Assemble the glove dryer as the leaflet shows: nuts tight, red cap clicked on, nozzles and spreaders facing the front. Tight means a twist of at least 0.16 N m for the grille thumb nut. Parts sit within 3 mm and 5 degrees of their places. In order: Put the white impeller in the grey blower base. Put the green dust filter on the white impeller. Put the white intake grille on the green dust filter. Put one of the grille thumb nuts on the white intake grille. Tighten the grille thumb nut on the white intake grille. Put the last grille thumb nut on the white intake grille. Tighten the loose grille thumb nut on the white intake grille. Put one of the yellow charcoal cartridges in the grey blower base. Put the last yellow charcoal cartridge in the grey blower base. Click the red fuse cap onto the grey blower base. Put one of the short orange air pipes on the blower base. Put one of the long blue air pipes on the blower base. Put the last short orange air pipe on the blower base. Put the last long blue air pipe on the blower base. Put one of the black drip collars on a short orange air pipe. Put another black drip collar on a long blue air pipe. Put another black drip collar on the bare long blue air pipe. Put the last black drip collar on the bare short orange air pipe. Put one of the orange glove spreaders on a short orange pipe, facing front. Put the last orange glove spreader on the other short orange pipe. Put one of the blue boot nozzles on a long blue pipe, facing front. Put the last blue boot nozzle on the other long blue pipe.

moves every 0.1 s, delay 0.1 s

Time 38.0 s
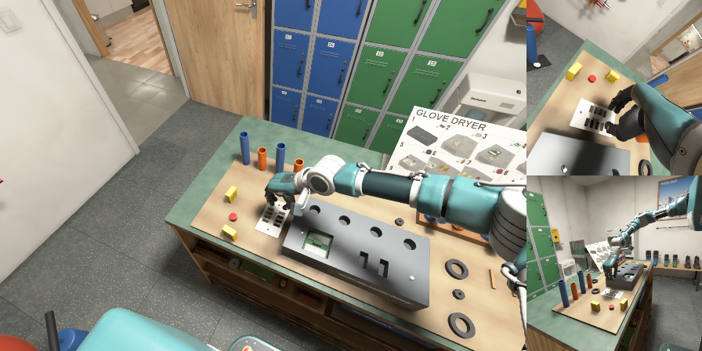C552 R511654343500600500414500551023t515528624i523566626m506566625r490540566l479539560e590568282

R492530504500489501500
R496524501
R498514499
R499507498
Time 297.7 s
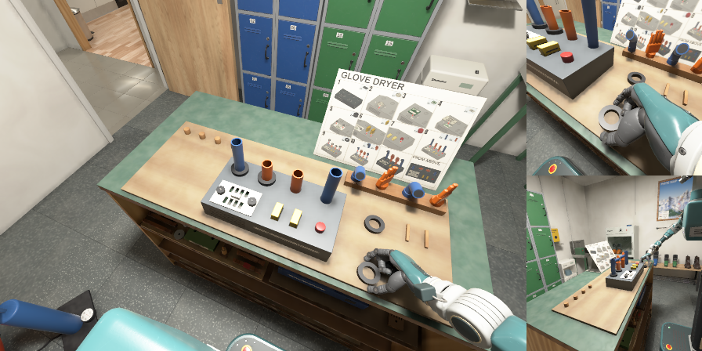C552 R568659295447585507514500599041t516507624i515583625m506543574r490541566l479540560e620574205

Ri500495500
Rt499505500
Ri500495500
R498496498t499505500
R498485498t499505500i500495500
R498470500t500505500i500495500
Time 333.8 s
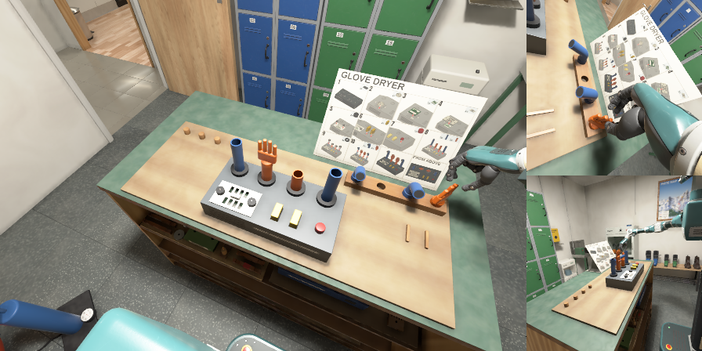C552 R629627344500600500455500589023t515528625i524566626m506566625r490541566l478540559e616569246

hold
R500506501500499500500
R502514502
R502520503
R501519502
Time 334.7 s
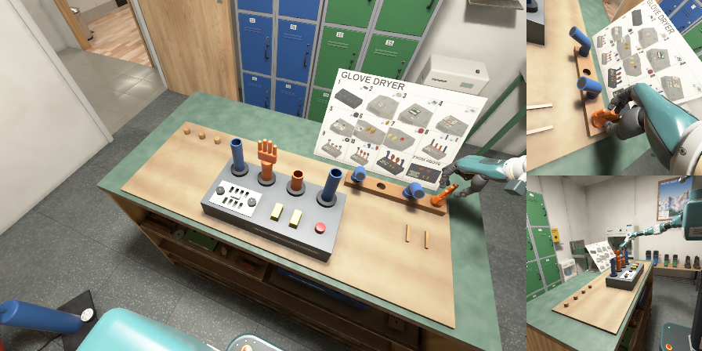C552 R631637346500600500454500589022t515528625i524565626m506566625r490541566l478540559e613574250

R498501499t500505500i500492499m500495500
R498500499t500505500i500493500m500495500
Rt500505500m500495500
Rt500502500i499499500m500495500
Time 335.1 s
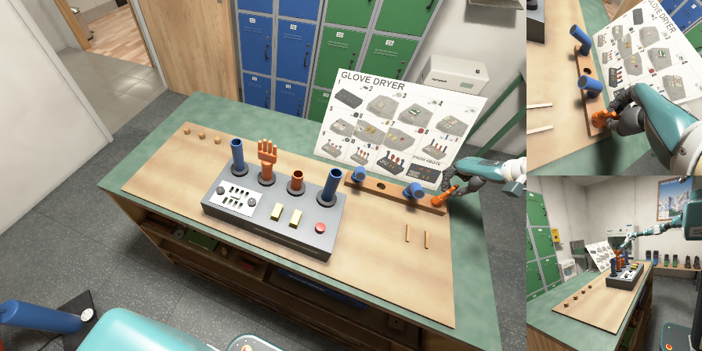C552 R631638346500600500454500589007t515535625i524556626m506558625r490541566l478540559e613574251

Rt500500499i499500499m500495500
Rt501507498i499494498m500498499
Rt502514496i499491498m500497498r500500498l501500499
Rt502520493i498489497m500494496r500500497l501500497
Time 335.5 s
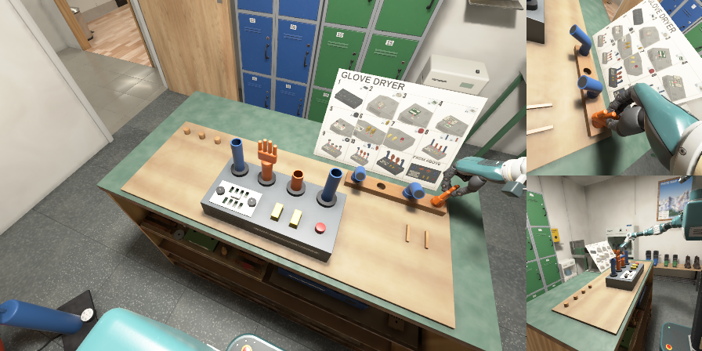C552 R631638346500600500454500589005t515535625i524555626m506556626r490541566l478540559e613574251

R498497499t502520493i497489496m500493496
R499487499m499492496r500500497
R499474499r499500497l500500498
R498464499l500500498e506482498
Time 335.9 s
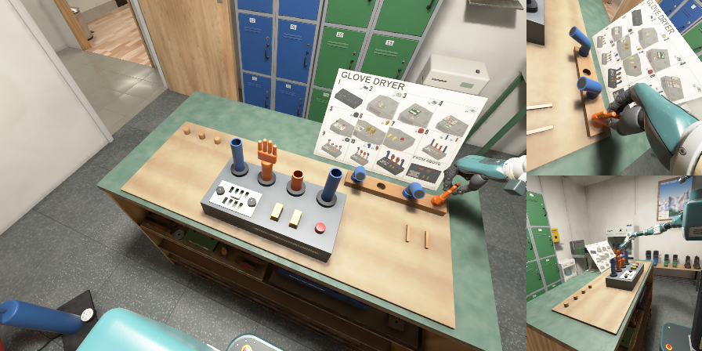C552 R631635346500600500454500589003t514537625i524554626m506556625r491540562l479540556e613574250

R496460499r500500497l500501498
R492459499500501500500
R487460499500502500500r500501497l500501498
R477462499500505500500
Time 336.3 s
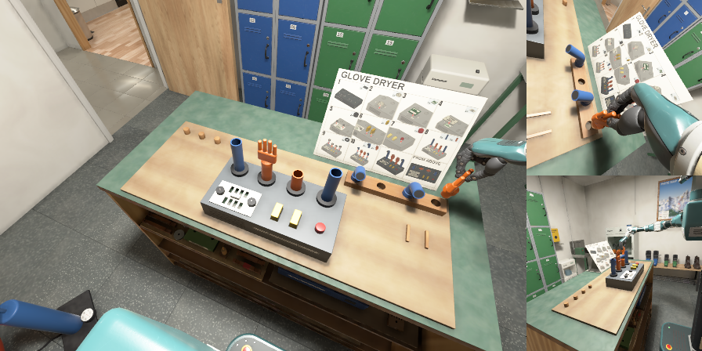C552 R630622346500600501455500589003t514537625i524554626m506556625r490540559l479540554e616566247

R466463499501507500500
R452468499502510500500r500501499l500501498e508483482
R442474499503513500500
R437478500503514501500
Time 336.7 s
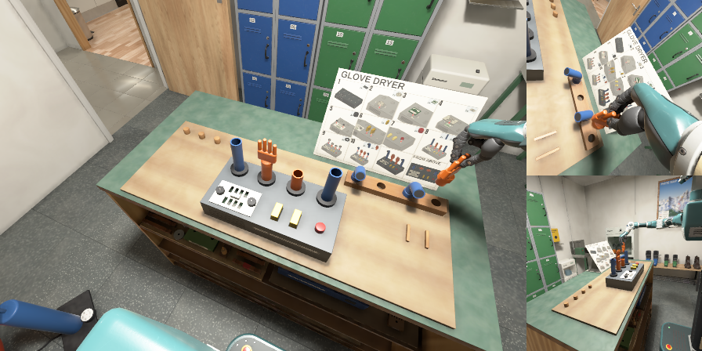C552 R615606346501600502465498594003t514537625i524554626m506556625r490542557l478541552e619559241

R436479500503514501500t504519493r499501499
R436479500503514501500
R436479500503514501500
R437479500503514501500
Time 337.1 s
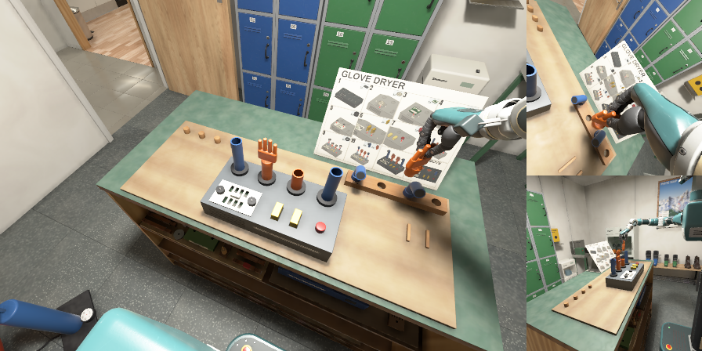C552 R590597346501600507484493599003t514537625i524554626m506556625r490542556l478542551e620554239

R437479500503514500500
R437479500503514500500
R436478500503514500500e483485538
R437479500503514501500
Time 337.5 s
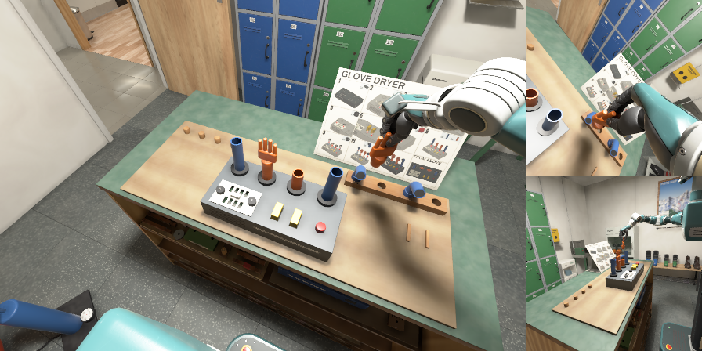C552 R568590346503599511501489599003t514537625i524554626m506556625r489542556l478542551e617550249

R437479500503515501500
R437481500503515500500
R436484500503514500500
R440499500503513500500e455490546
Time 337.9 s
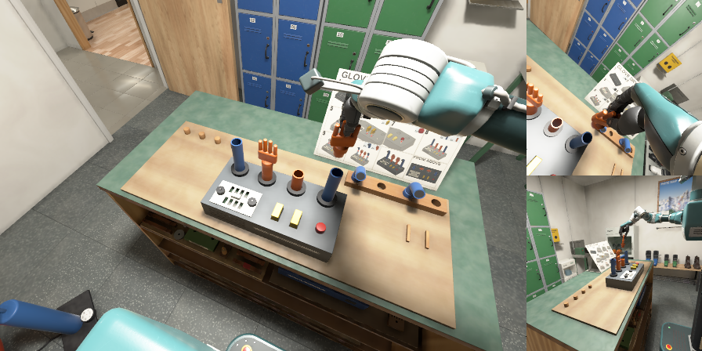C552 R540581346505599515524484596003t514537625i524554626m506556625r489542556l478542551e606545268

R448517500502512500500
R465535499501508500500
R481546499501504500500
R494541499
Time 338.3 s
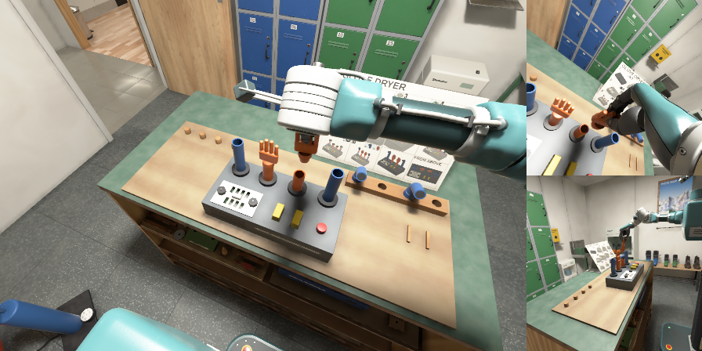C552 R523590346507598517537482591003t514537625i524554626m506556625r489542556l478542551e590545283

R498528499e498514502
R499514499
R498506499
R498502499
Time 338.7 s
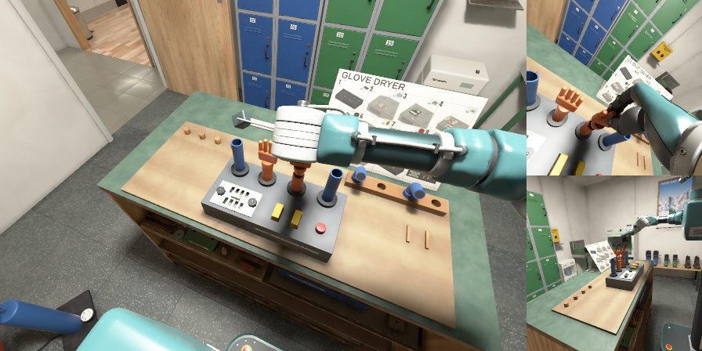C552 R522600346507598518537481591003t514537625i524554626m506556625r489542556l478542551e588552285

R499501499
hold
hold
hold
hold
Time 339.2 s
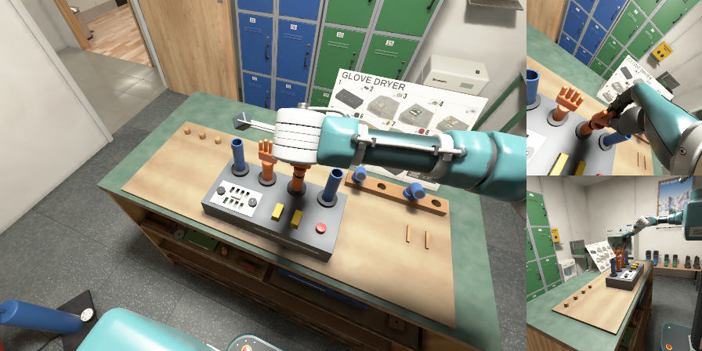C552 R522601346507598518537481591003t514537625i524554626m506556625r489542556l478542551e588552285

hold
R499500500
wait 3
R499501500501504501500
R500502501502508502500
R500502501503508502500
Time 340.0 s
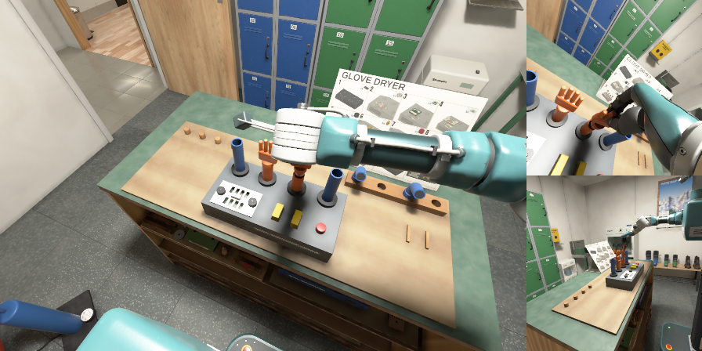C552 R522601346507598518541481589003t514537625i524554626m506556625r489542556l478542551e588553285

R500501501502506502500
R499500500502504501500
hold
R498500499500501500500
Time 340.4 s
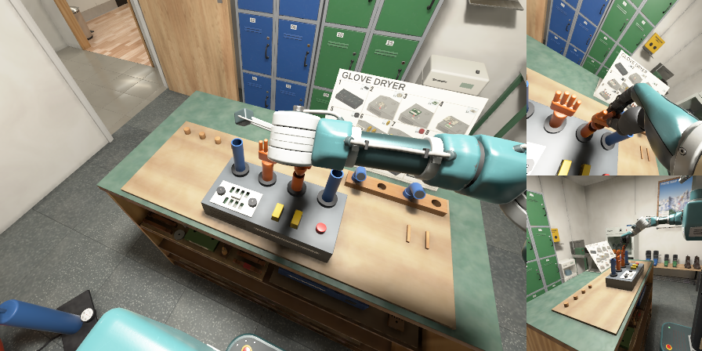C552 R523602347506598521548479585003t514537625i524554626m506556625r489542556l478542551e587554286

R499500499
hold
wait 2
R498500499501500500500
R498501499
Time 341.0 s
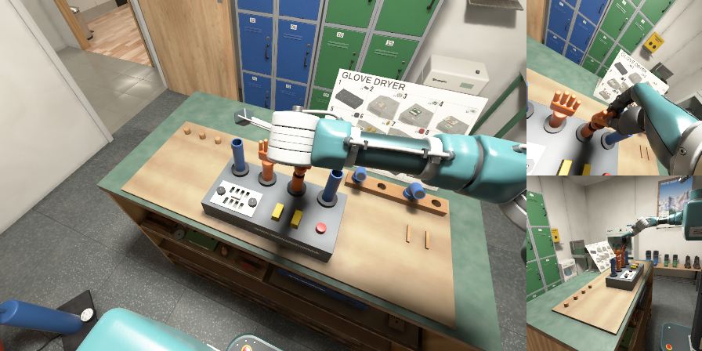C552 R523602346506598520549480585003t514537624i524554626m506556625r489542556l478542551e587555286

R499503499501501501500
R499503499
R498503498
R497502497
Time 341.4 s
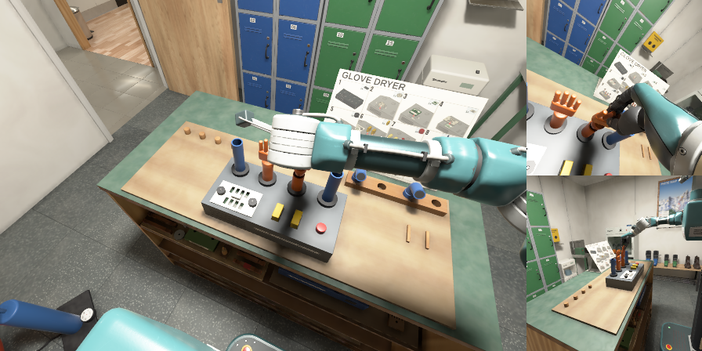C552 R523603346505598521550479584003t514537625i524554626m506556625r489542556l478542551e587556286

R498502498499499500500
R499502501497500501500
R501502504495500502500
R501503505494500503500
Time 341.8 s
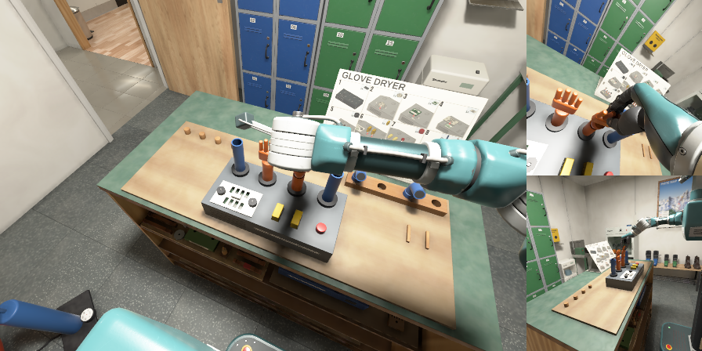C552 R523604346504598520549481585003t514537625i524554626m506556625r489542556l478542551e587556286

R501503506494500503500
R501502505494500502500
R500501503e501496500
hold
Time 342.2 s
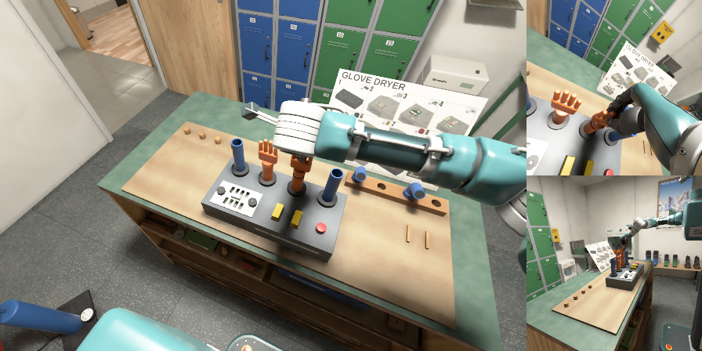C552 R523605348501599511550490586003t514537625i524554626m506556625r489542556l478542551e587557286

hold
R499499499500500500500
hold
R499501501499500501500
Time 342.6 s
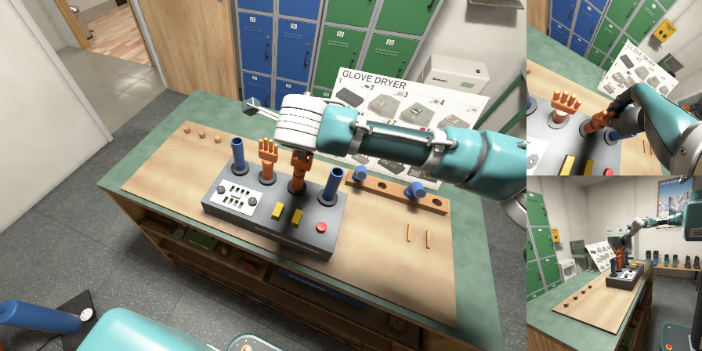C552 R524604348500599510550491586003t514537625i524554626m506556625r489542556l478542551e587555286

R500503503497500502500
R501506504495500502500
R501508503496500501500
R500508502498500501500
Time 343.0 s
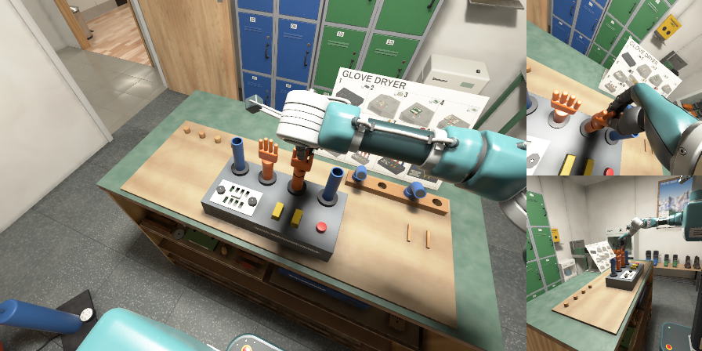C552 R524605349499600507550494586003t514537625i524554626m506556625r489542556l478542551e587556286

R499505500499500500500
hold
hold
Rt504518494m500491496r500501500
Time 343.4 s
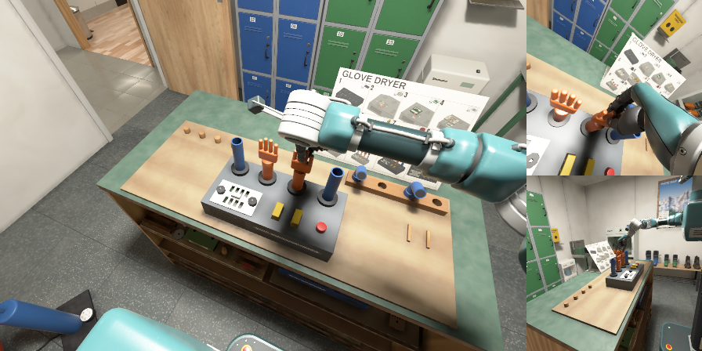C552 R524607350498600504550497587003t514537624i524554626m506556625r489542556l478542551e587557286

Rt503515495i498491496m500493496
R499500499t501506499i499497499m500497499r500500499
Rt499500500i500501500m499501500r500499500
R499499499t500499500i500501500m499501500
Rt500498500i500502500m500502500
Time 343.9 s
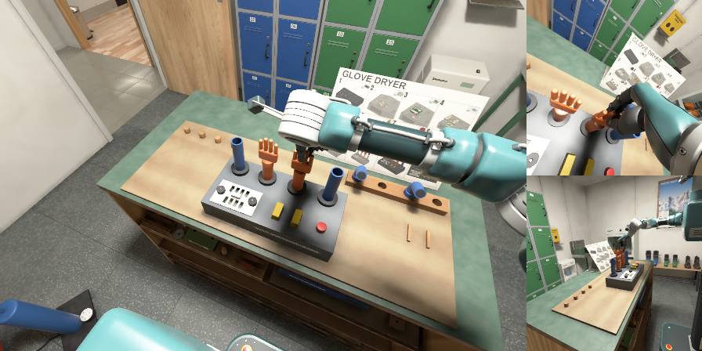C552 R525607350498600504550497587005t514536625i524555626m506557626r490543556l478542551e587557286

R498498500i500502500m500502500
R498496500t500495500i499506500m500505500r500500501l500500501
R498487499t501492499i499511499m500509500r500499504l500498504
R499477499t501501500i500502500m501500500l500499503
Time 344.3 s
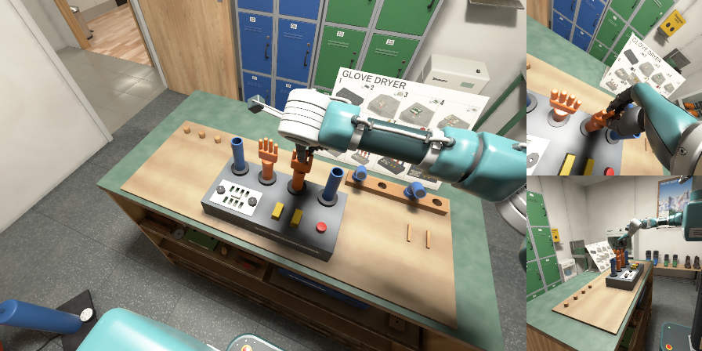C552 R524607350498600504550498587010t514533625i524558626m506560625r490542556l478542551e587556286

R505472499500496500500t501498500i500504500m501502500r500499507l501498505
R513475500500491499500t500494500i500506500m500506500l501500503
R528489500501484497500t500487499i500513499m500513499r500499505l500500503e529491477
R540506500502478495500m500511500r500500502l500500502e538501467
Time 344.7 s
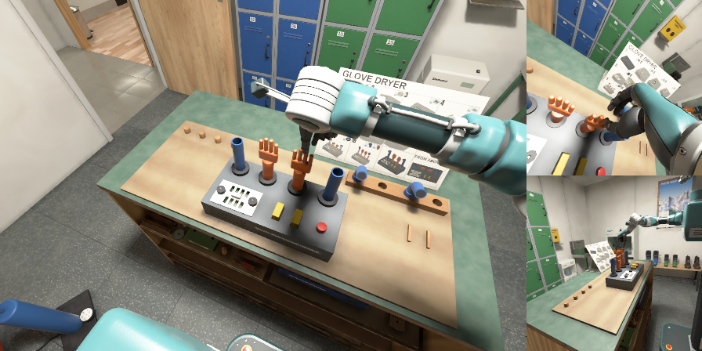C552 R527597350498600504545497589021t515529625i524565626m506565625r490541563l478540556e591552283

R548518500502474495500i500506500m500506500r500500502e542508459
R550521499501472495500t500498500r500500501e539512456
R550521499502471494500l501500501e534509456
R549521500502471494500
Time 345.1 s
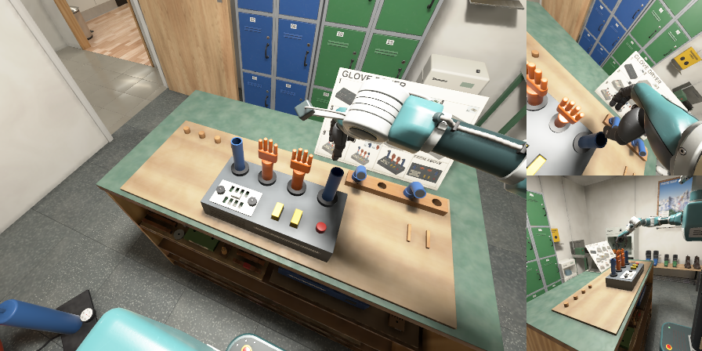C552 R543601351503600506517494598041t515519624i524576625m506575625r490540566l478540558e605553269

R549521500502471495500
R549520500501471495500l500499501
R549520500502472495500
R547519501502473495500
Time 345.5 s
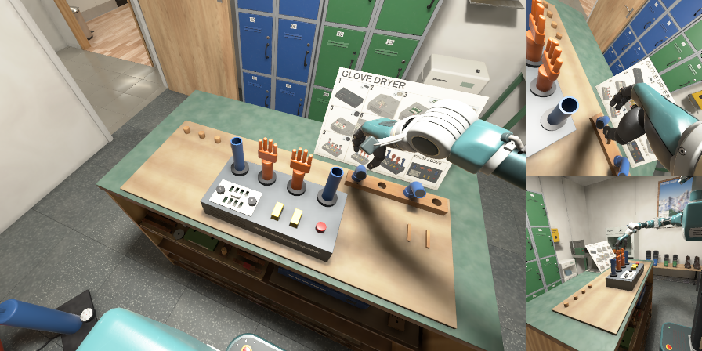C552 R566611351508599510471493596042t515518624i524576626m506575625r490540566l479539559e615556253

R545518500502474495500
R544517500502475494500
R545518500502474494500
R547519500502472494500e494527505
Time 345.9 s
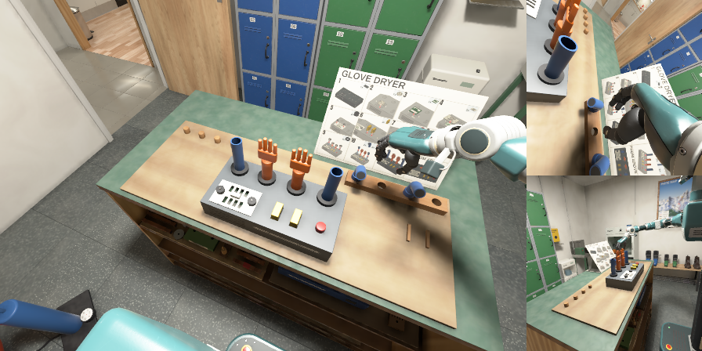C552 R585619352510598515439494579042t515518624i524576626m506575625r490540566l478539560e617560247

R548520500502472494500
R546520500502473494500
R537518500502477495500
R521517500501486497500
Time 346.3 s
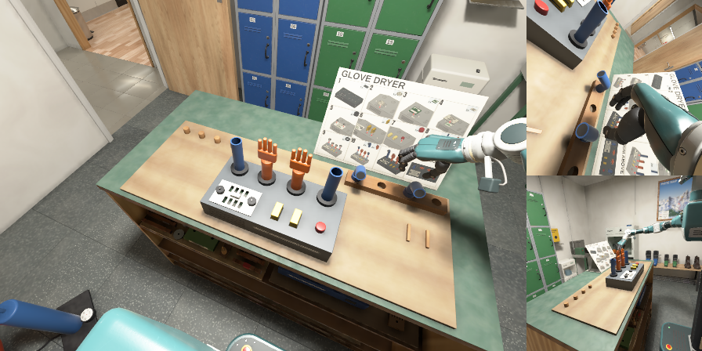C552 R602626353510597521416497555042t515519624i524576626m506575625r490540566l478539560e614569252

R509514499500493498500
R503509499
R500503499
R499501499
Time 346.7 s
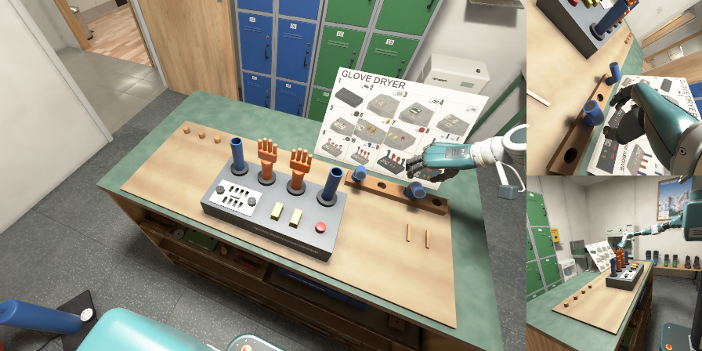C552 R611633353509597524408499538042t515518624i524576626m506575625r490540566l478539560e610572257

hold
hold
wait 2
R499508499501500500500
R501517499
